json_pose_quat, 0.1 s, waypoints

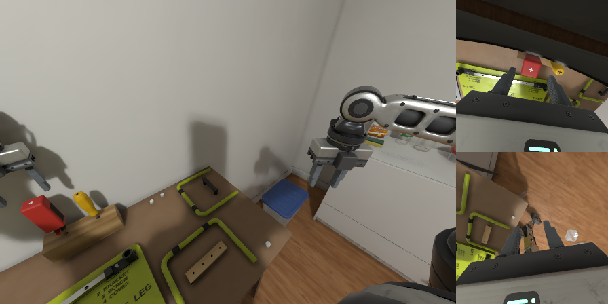R 279 -400 266, 0 0 -100, -52 -85 0, 46. L 580 315 260, -1 0 -100, 32 -95 0, 66. Base. Head -26 34. Camera 120 -38 561, 75 -36 -55, -43 -90 0
{"right": {"position": [0.279, -0.400, 0.266], "rotation": [0.002, -0.963, 0.271, -0.001], "gripper": 0.046}, "left": {"position": [0.580, 0.315, 0.260], "rotation": [0.000, 0.987, 0.160, -0.003], "gripper": 0.066}, "base": [0.000, 0.000, 0.000], "head": [-0.445, 0.586]}

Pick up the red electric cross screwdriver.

{"right": {"position": [0.278, -0.399, 0.266], "rotation": [0.005, -0.961, 0.277, -0.003]}, "left": {"position": [0.582, 0.317, 0.254], "rotation": [0.000, 0.990, 0.143, -0.001]}, "base": [0.000, 0.000, -0.001]}
